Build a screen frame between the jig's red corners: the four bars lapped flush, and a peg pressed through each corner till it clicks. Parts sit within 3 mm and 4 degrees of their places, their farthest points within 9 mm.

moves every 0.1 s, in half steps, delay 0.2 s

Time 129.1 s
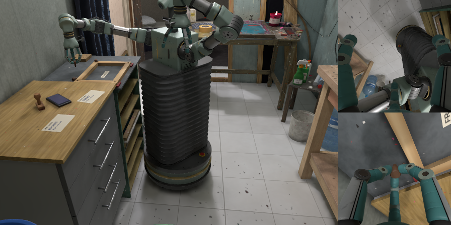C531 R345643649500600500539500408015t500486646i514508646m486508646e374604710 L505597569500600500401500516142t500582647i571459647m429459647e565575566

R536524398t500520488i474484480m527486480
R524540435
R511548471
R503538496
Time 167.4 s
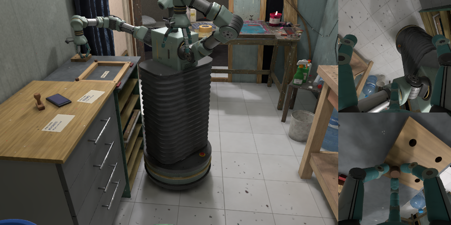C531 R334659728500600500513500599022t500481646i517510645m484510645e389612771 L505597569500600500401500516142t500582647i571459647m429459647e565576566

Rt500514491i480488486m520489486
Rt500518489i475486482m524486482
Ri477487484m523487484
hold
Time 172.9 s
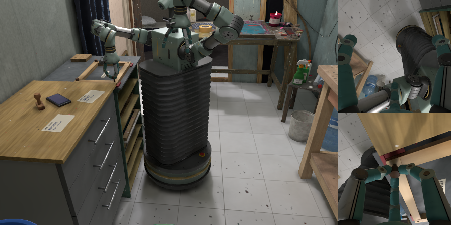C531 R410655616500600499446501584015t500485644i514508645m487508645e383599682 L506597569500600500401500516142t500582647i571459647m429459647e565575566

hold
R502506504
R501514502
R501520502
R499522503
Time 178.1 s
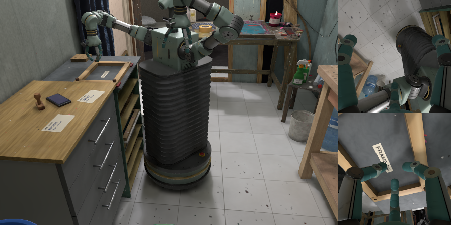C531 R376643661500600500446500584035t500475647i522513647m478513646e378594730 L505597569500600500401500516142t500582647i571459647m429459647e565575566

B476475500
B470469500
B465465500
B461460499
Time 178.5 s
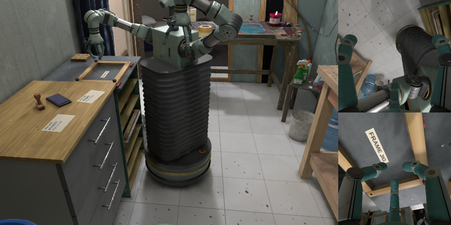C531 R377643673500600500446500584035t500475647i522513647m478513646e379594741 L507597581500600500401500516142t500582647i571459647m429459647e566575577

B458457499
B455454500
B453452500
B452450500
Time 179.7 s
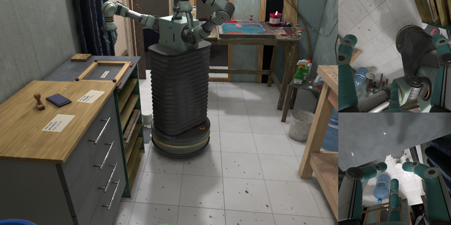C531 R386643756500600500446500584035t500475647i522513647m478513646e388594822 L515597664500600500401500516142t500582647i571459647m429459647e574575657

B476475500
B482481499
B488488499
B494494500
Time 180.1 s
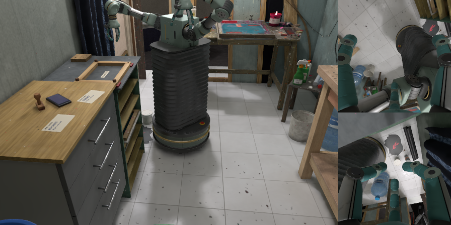C531 R388643773500600500446500584035t500475647i522513647m478513646e390594841 L517597681500600499401500516142t500582647i571459647m429459647e576575676

hold
hold
hold
hold
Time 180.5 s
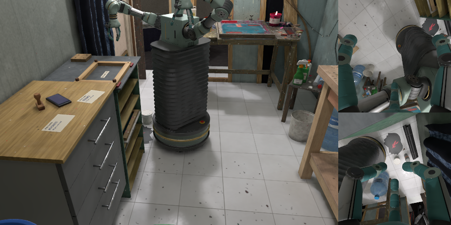C531 R388643776500600500446500584035t500475647i522513647m478513646e390594846 L517597684500600500401500516142t500582647i571459647m429459647e577576681

hold
hold
hold
hold
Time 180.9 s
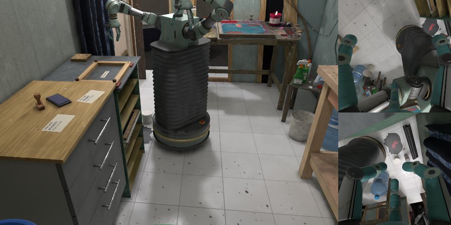C531 R388643776500600500446500584035t500475647i522513647m478513646e390594846 L518597684500600500401500516142t500582647i571459647m429459647e577575681

R502502520
R502508540
R502516570
R502524590
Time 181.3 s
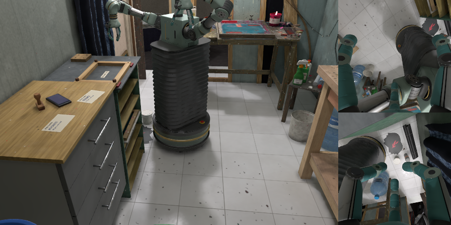C531 R388643777500600500446500584035t500475647i522513647m478513646e391595846 L517597684500600500401500516142t500582647i571459647m429459647e577576681

R501534602
R500546605
R500558600
R501568593
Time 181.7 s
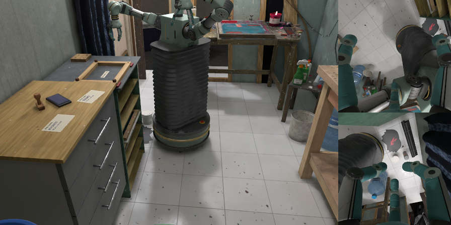C531 R388648793500600499446500584035t500475647i522513647m478513646e392599860 L518597684500600500401500516142t500582647i571459647m429459647e577576681

R501576581
R503580567
R503570546
R501554531
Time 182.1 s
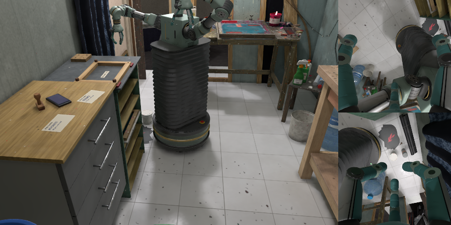C531 R388660808500600499446501584035t500475647i522513647m478513646e396609876 L517597684500600500401500516142t500582647i571459647m429459647e577576681

R501530515 L503498501
hold
hold
hold
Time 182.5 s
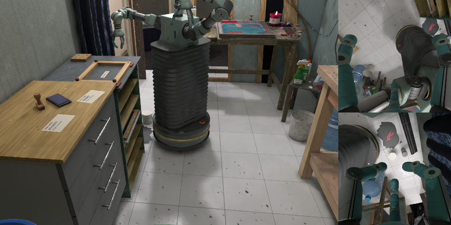C531 R388670814500600500446500584035t500475647i522513647m478513646e399615883 L517597684500600500401500516142t500582647i571459647m429459647e577575681

R501498502
R503500501500498500500
R504504498499496498500
R505512493497492495500
R508520489495490491500
R511528483494486489500
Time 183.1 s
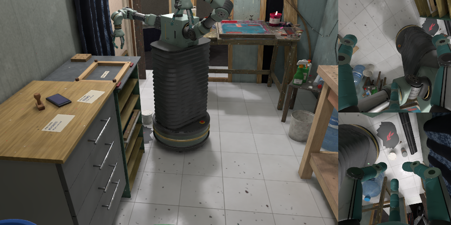C531 R388670813500600500445500584035t500475647i522513647m478513646e399615883 L517597684500600500401500516142t500582647i571459647m429459647e577575681

R514536479491482487500
R518544474487480484500
R520552471482478480500
R525558466481476478500e490516485
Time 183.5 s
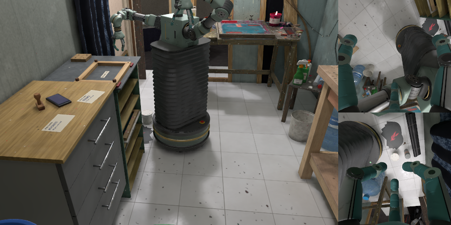C531 R390675811507600497439507579035t500475647i522513647m478513646e398617882 L517597684500600500401500516142t500582647i571459647m429459647e577575681

R527564462476476477500
R532568459473478476500
R534574458469482476500
R535576456467486477500
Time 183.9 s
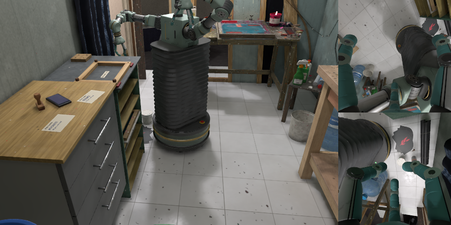C531 R394685804521597488430523568035t500475647i522513647m478513646e397621880 L517597684500600500401500516142t500582647i571459647m429459647e577576681

R533580457463490479500e493542488
R532584455462494480500e494542489
R528588460462502484500e497546490
R522592465462508489500e500554491
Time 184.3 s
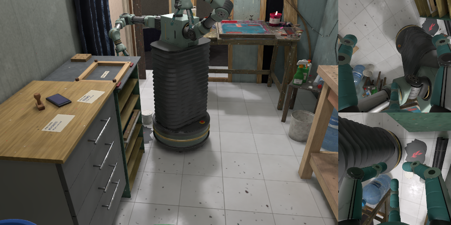C531 R400699796536589473429545554035t500475647i522513647m478513646e395628878 L517597684500600500401500516142t500582647i571459647m429459647e577575681

R515598473465514494500e504552498
R507604483468520499500e506556499
R500612496473524505500e509558500
R494618510481528511500e513558502
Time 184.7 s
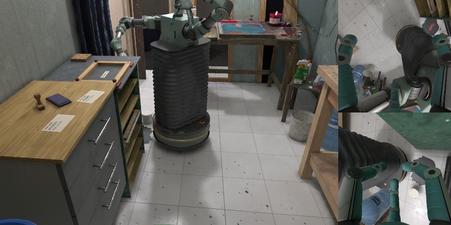C531 R405715789543577453435562544035t500475647i522513647m478513646e395636877 L517597684500600500401500516142t500582647i571459647m429459647e577576681

R490626528489532517500e516558505
R489630547496534523500e520558507
R491634567505534525500e521554509
R493634583513532527500
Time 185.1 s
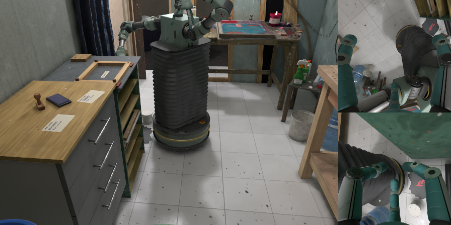C531 R404736789531572437439565545035t500475647i522513647m478513646e397646877 L517597684500600500401500516142t500582647i571459647m429459647e577575681

R497632599522530527500
R504626612528530526500e526552506
R513618623534528525500e526548506
R523608629538526523500e529550507
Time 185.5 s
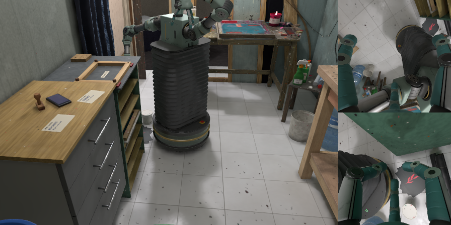C531 R401760802507578438441553560035t500475647i522513647m478513646e401656879 L518597684500600500401500516142t500582647i571459647m429459647e577576681

R532598633542524518500e528548505
R538586632543520515500e527544503
R546574630543518513500e526540502
R550560625542516511500e526538502
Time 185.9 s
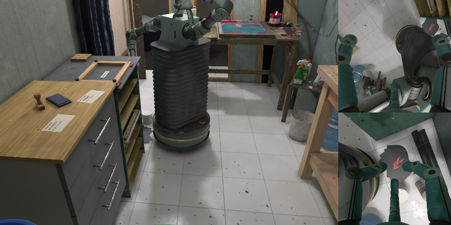C531 R404780824487589456446531579035t500475647i522513647m478513646e406665881 L517597684500600500401500516142t500582647i571459647m429459647e577576681

R551548618542514509500e524534503
R552538608538510507500e523530504
R549528598536508503500e523526504
R544520585530506502500
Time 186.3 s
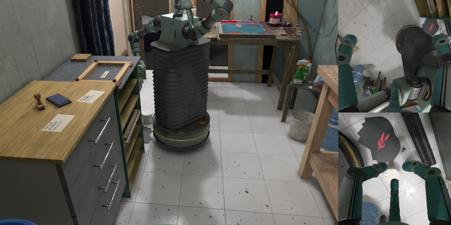C531 R412793847477596482453506588035t500475647i522513647m478513646e411671882 L517597684500600500401500516142t500582647i571459647m429459647e577575681

R538514570526504502500
R532508553522502502500
R524504539514502501500
R512500523509502500500
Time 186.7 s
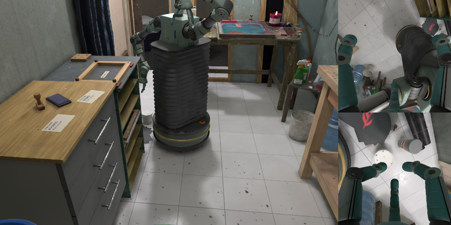C531 R419797864475597502457488589035t500475647i522513647m478513646e415675882 L518597684500600500401500516142t500582647i571459647m429459647e577575681

hold
hold
hold
hold
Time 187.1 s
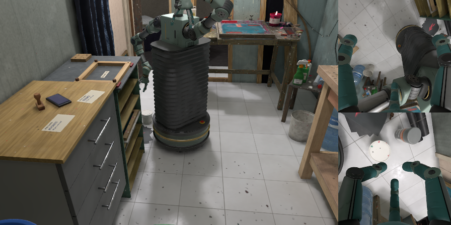C531 R422798869475596509458481589035t500475647i522513647m478513646e416677882 L518597684500600500401500516142t500582647i571459647m429459647e577575681

hold
hold
R501500497
hold
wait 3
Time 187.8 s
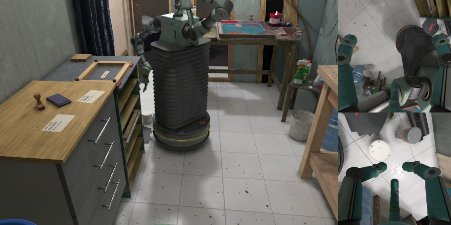C531 R422798869475596509458481589035t500475647i522513647m478513646e416677882 L517597684500600500401500516142t500582647i571459647m429459647e577575681

B500498505
B501493518
B503487534
B504482549
B505478560
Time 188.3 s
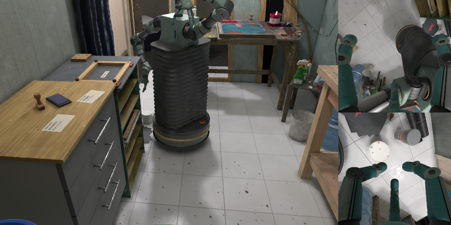C531 R420798868475596508456481588035t500475647i522513647m478513646e413677881 L520597685500600500401500514142t500582647i571459647m429459647e578575683

B506476567
B507475569
B506475567
B505477562
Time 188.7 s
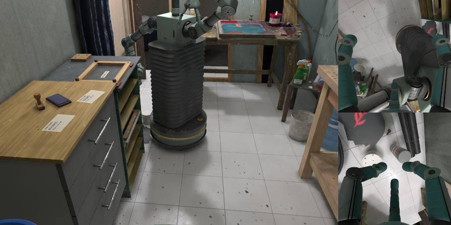C531 R402798856474596504442481579035t500475647i522513647m478513646e393677867 L531597693500600500400500497142t500582647i571459647m429459647e590575701

R501498502 B505480553
B506484541
B506489525
hold
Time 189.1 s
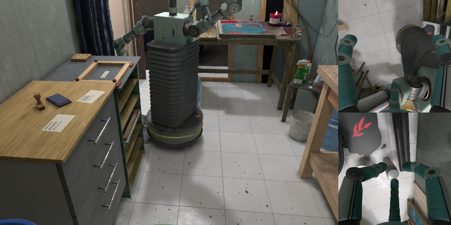C531 R387797841473596499428481567035t500475647i522513647m478513646e375677850 L546597705499600499402499479142t500582647i571459647m429459647e598575722

hold
hold
hold
hold
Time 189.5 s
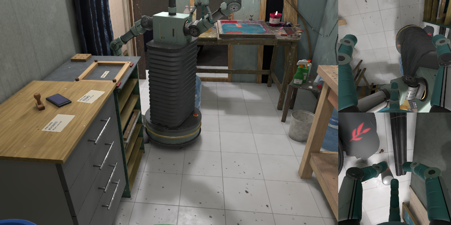C531 R381797835474596498425481564035t500475647i522513647m478513646e370677843 L545597705500600500403500475142t500582647i571459647m429459647e595574724

hold
L489504497
hold
hold
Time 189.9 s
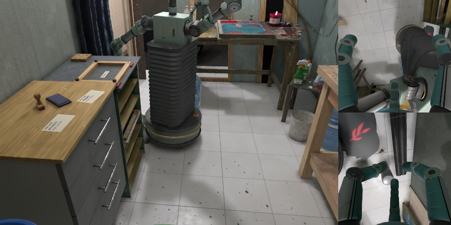C531 R381797835473596498425481564035t500475647i522513647m478513646e370677843 L545596706500600500403500475142t500582647i571459647m429459647e595574724

hold
hold
hold
R497504499
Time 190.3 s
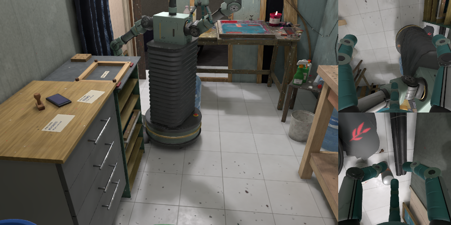C531 R382797835473596498425481564035t500475647i522513647m478513646e370677843 L545597706500600500403500475142t500582647i571459647m429459647e595574723

R497506499 L492506498
R497514499e500506509 L493514499e533524523
R497526499e500518509 L493524499e533536523
R497538499e500530509 L493536499e534548525
R497548499e499540507 L493544499e534556525
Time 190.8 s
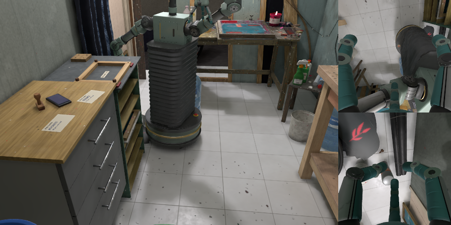C531 R381798835473596498425481564035t500475647i522513647m478513646e370677843 L545598706500600500403500475142t500582647i571459647m429459647e595574723

R498558501e501548506 L493554499e535566522
R498568501e505556504 L493564499e537576518
R498564501e504554507 L493562499e536572519
R498558501e502550508 L495556498e535568522
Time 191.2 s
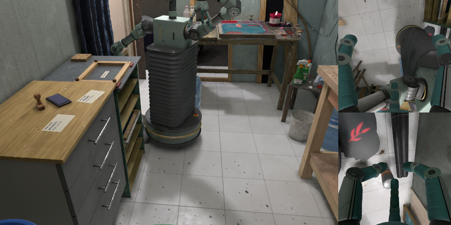C531 R381806835473596498425481564035t500475647i522513647m478513646e370685843 L545606706500600500403500475142t500582647i571459647m429459647e595581723

R500554500e499546507 L493552499e533564523
R500554500e499546507 L493552499e533566523
R499556498e499548507 L493554499e532566521
R497556499e499546510 L495554498e533566523
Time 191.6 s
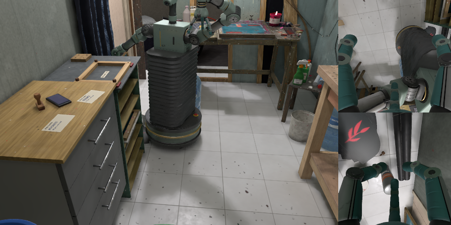C531 R381816835473596498425481564035t500475647i522513647m478513646e371695843 L545615706500600500403500475142t500582647i571459647m429459647e596591723

R497558499e500548509 L495556498e533566523
R498556501e498546508 L495552498e531564524
R498556501e499548507 L493554499e530566522
R498554501e498546508 L493552499e530566522
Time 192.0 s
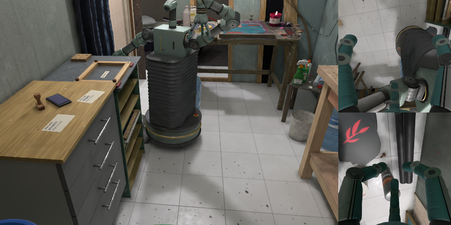C531 R381825835473596498425481564035t500475647i522513647m478513646e371704843 L545625706500600500403500475142t500582647i571459647m429459647e596600723

R498556501e498546508 L493554499e532566521
R498554501e498546508 L495552498e530564522
R498556501e499546507 L496554500e530566522
R497556499e499546507 L496554500e531566519
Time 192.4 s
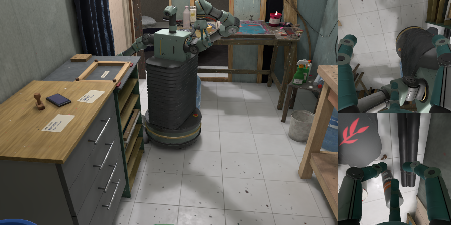C531 R381834835473596498425481564035t500475647i522513647m478513646e371713843 L545634706500600500403500475142t500582647i571459647m429459647e596609723

R497554499e498544508 L493552499e529564520
R498556501e498546508 L493552499e529564520
R498556501e498546508 L493554499e529564520
R498556501e498546508 L495554498e529564520
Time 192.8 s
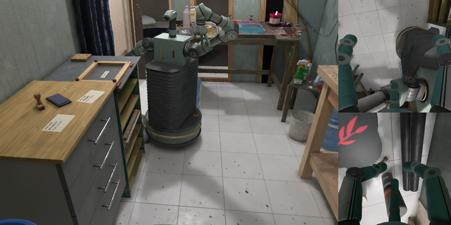C531 R381843835473596498425481564035t500475647i522513647m478513646e371722843 L545643706500600500403500475142t500582647i571459647m429459647e596619723

R500556500e499546507 L495554498e531566519
R500554500e498544508 L495552498e529564520
R500550500e496542509 L496548500e528562521
R498544501e492536511 L496542500e525556525
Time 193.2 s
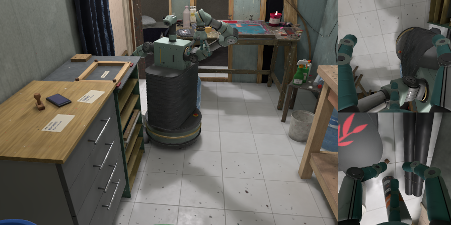C531 R381852835473596498425481564035t500475647i522513647m478513646e371731843 L545652706500600500403500475142t500582647i571459647m429459647e596627723

R497536499e492528511 L495534498e525546525
R498524501e496516509 L495524498e526534522
R497514499
R498508501
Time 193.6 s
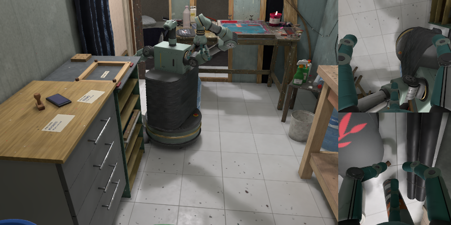C531 R381859835473596498425481564035t500475647i522513647m478513646e370739844 L545658706500600500403500475142t500582647i571459647m429459647e596635724

hold
hold
R500528509500498500500
R501552515500496500500
R504576523500494500500
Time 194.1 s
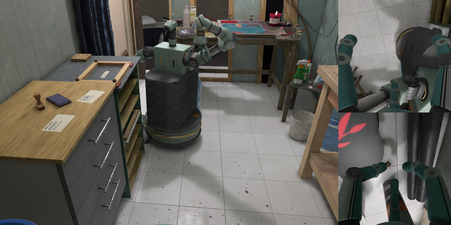C531 R381859835473596498425481564035t500475647i522513647m478513646e370740844 L545659706500600500403500475142t500582647i571459647m429459647e596636724

R506588528500492500500
R506594531500490500500
R506594531499490498500
R504586528500492500500
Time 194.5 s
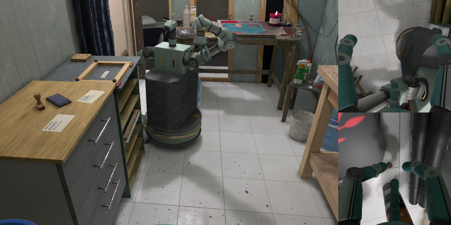C531 R382870838473596497423481561035t500475647i522513647m478513646e376748842 L545659706500600500403500475142t500582647i571459647m429459647e596636724

R504574523500494500500
R501548515500496500500
R499526507
hold
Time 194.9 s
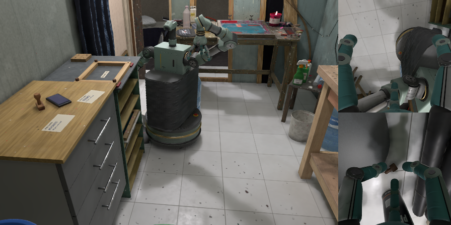C531 R383884843474596495420481557035t500475647i522513647m478513646e389760842 L545659706500600500403500475142t500582647i571459647m429459647e596636724

R498508501
hold
R496510502
R485520506498500496500
R473534508499500494500
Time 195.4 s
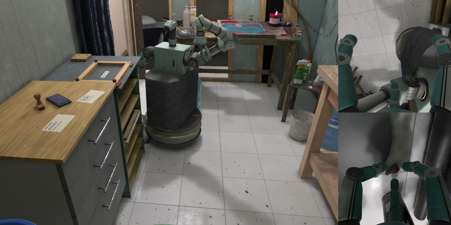C531 R383886844474596495420481557035t500475647i522513647m478513646e392762842 L545659706500600500403500475142t500582647i571459647m429459647e596636724

R467544511499500494500
R474550510500500496500
R484546509
R491538509502500499500
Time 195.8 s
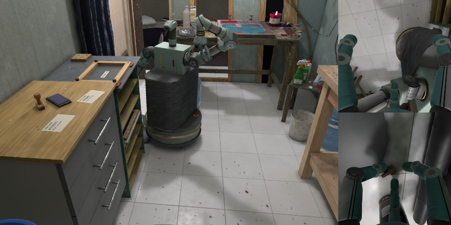C531 R380890845476597494419484557035t500475647i522513647m478513646e396765842 L545659706500600500403500475142t500582647i571459647m429459647e596636724

Re535520490
hold
hold
Rt500504500i496498500m503498500
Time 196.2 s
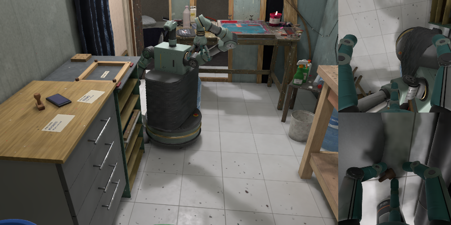C531 R379894846477597495419484557035t500475647i522513647m478513646e406771841 L545659706500600500403500475142t500582647i571459647m429459647e596636724

Rt500511500i490495500m510494500
Rt500504499i495498499m504498499
Rt500502500i498499500m502499500
Rt500502499i499499499m502498499
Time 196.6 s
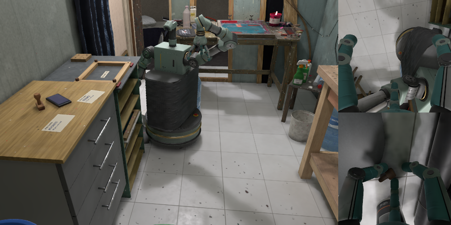C531 R379894846477597495419484557028t500479647i519511647m481511647e407771840 L545659706500600500403500475142t500582647i571459647m429459647e596636724

Rt500507498i494496498m506496498
Rt500509497i491495496m510494496
Rm509493496
hold
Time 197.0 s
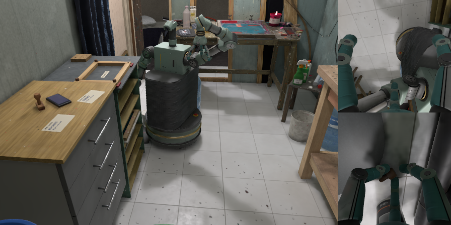C531 R379894846477597495419484557021t500482647i515509646m483511647e407771840 L545659706500600500403500475142t500582647i571459647m429459647e596636724

Rm506491496
hold
hold
R496512505
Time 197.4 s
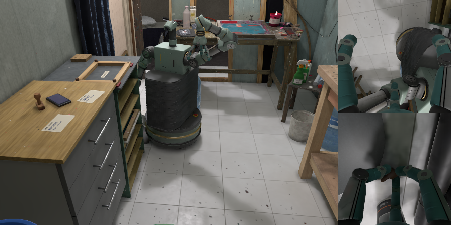C531 R379894846477597495419484557014t500483646i509505643m485512646e407772840 L545659706500600500403500475142t500582647i571459647m429459647e596636724

R496502502499500498500e460474527
R499492498m505490496e439462531
R505484493499498498500e431456524
R517484486499498498500e435458510
